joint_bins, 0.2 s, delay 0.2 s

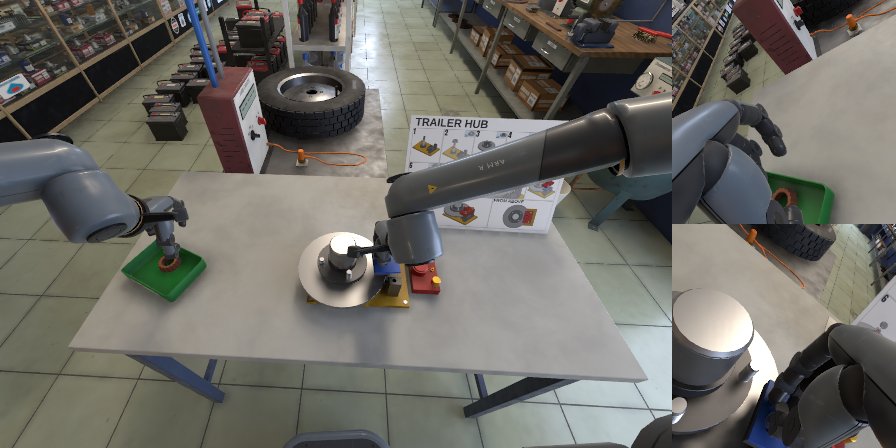R joints 102 61 -114 121 -130 55 -76, 481 -118 959, -1 1 -100, 100 -8 -1, 5, tips 17 36 123, 24 58 125, 6 57 124, -13 42 57. L joints 111 101 -122 124 -119 50 -109, 490 303 1037, 1 0 -100, -97 -26 -1, 29, tips 18 -16 108, 27 -78 109, 6 -44 75, -13 -40 66. Torso joints 727. Head -2 49. Camera 129 -3 1480, 66 -2 -75, -4 -100 0

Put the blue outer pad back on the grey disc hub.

126 125 130 128 126 135 138 0 128 128 128 128 128 128 128 128 128 128 128 128 128 129 128 128 128 128 128 77 128 128 128 128 128 128 128 128 128 128 128 128 128 128 128
